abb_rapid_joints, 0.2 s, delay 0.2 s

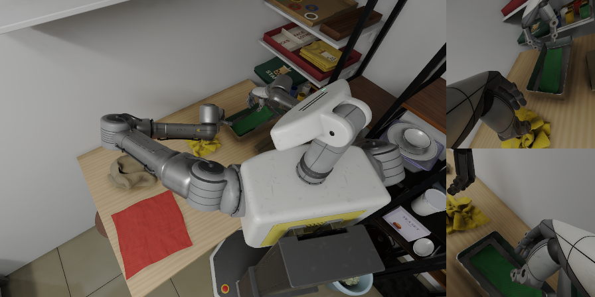R joints 42 30 -43 103 39 -72 22, 669 -70 189, 0 0 -100, 79 62 0, 29, tips 15 28 134, 25 74 136, 7 73 135, -11 74 131. L joints 62 60 -89 128 25 -60 82, 565 135 192, 0 -1 -100, -94 34 -1, 30, tips 15 -28 134, 25 -73 136, 7 -74 135, -12 -74 132. Torso joints 842. Base. Camera -163 246 1087, 55 -10 -83, -16 -99 2
T_ROB_R: MoveAbsJ [41.8,30.5,-43.4,103.4,39.4,-72.3,21.8], vmax, fine, tool0;
T_ROB_R: g_MoveTo 29.5;
T_ROB_R: Set_thumb [14.8,27.8,134.2];
T_ROB_R: Set_index [25.2,73.6,135.7];
T_ROB_R: Set_middle [6.5,73.4,135.2];
T_ROB_R: Set_ring [-11.3,74.1,131.1];
T_ROB_L: MoveAbsJ [62.0,59.8,-88.8,127.9,24.8,-60.1,82.0], vmax, fine, tool0;
T_ROB_L: g_MoveTo 29.8;
T_ROB_L: Set_thumb [14.8,-27.6,134.0];
T_ROB_L: Set_index [25.0,-73.4,135.6];
T_ROB_L: Set_middle [6.5,-73.7,135.2];
T_ROB_L: Set_ring [-11.5,-74.4,131.6];
Set_torso [842.5];
Set_base [0.0,0.0,0.0];

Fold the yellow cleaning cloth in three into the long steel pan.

T_ROB_R: MoveAbsJ [41.8,28.8,-45.4,106.2,39.9,-73.2,20.9], vmax, fine, tool0;
T_ROB_R: Set_thumb [14.5,27.8,134.2];
T_ROB_R: Set_index [25.1,73.6,135.7];
T_ROB_R: Set_ring [-11.2,74.1,131.1];
T_ROB_L: MoveAbsJ [58.6,61.2,-87.7,133.7,21.8,-70.9,91.6], vmax, fine, tool0;
T_ROB_L: g_MoveTo 30.2;
T_ROB_L: Set_thumb [14.4,-27.1,134.0];
T_ROB_L: Set_index [24.9,-74.1,135.6];
T_ROB_L: Set_middle [6.5,-73.4,135.2];
T_ROB_L: Set_ring [-11.5,-73.8,131.6];
Set_base [0.1,-0.1,0.0];
